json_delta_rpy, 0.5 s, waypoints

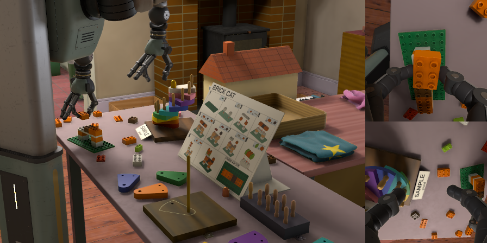R 436 -133 274, -6 3 -100, -90 42 7, 53, tips 0 -36 145, 23 102 129, 0 35 146, -23 102 129. L 349 162 108, -6 3 -100, 89 -45 -7, 25, tips 0 22 144, 23 -79 145, 0 -20 145, -23 -87 141. Base. Camera -1201 -1186 757, 82 47 -32, 50 -87 -1

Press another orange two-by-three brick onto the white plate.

{"right": {"position": {"x": 40.5, "y": -113.4, "z": 29.0}, "rotation": {"roll": -0.5, "pitch": 0.3, "yaw": -2.7}, "grip": 0.43, "thumb": {"thumb_x": 0.0, "thumb_y": 0.1, "thumb_z": 0.1}, "index": {"index_x": 0.0, "index_y": 0.1, "index_z": 0.5}, "middle": {"middle_x": 0.0, "middle_y": 0.3, "middle_z": 0.0}, "ring": {"ring_x": 0.0, "ring_y": 0.1, "ring_z": -0.1}}, "left": {"position": {"x": -18.6, "y": -10.4, "z": -23.8}, "rotation": {"roll": 0.2, "pitch": 0.5, "yaw": 8.1}, "grip": 0.08, "thumb": {"thumb_x": 0.0, "thumb_y": -25.1, "thumb_z": -10.7}, "index": {"index_x": 0.0, "index_y": 0.4, "index_z": 0.2}, "middle": {"middle_x": 0.0, "middle_y": 35.9, "middle_z": -18.1}, "ring": {"ring_x": 0.0, "ring_y": -1.1, "ring_z": -0.4}}, "base": {"forward": 0.0, "left": 0.1, "turn_left": 0.0}}
